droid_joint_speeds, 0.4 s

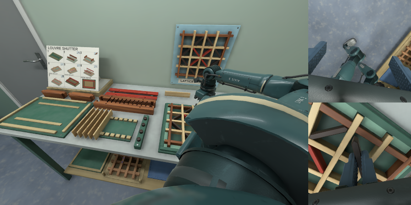R joints 91 117 -100 99 -92 81 -3, 203 -622 69, 0 0 -100, -25 -97 0, 9. L joints 102 94 -96 128 -87 95 81, 309 387 147, 0 0 -100, 72 -69 0, 110. Torso joints 405. Base. Head -50 38. Camera 85 -66 495, 51 -60 -62, -77 -64 0

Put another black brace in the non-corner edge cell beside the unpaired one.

[-0.01, 0.00, -0.01, 0.00, 0.00, -0.02, 0.00, 1.00, 0.00, 0.00, 0.00, 0.00, 0.00, 0.00, 0.00, 0.00, 0.000, 0.000, 0.000, 0.000, 0.00, 0.00]
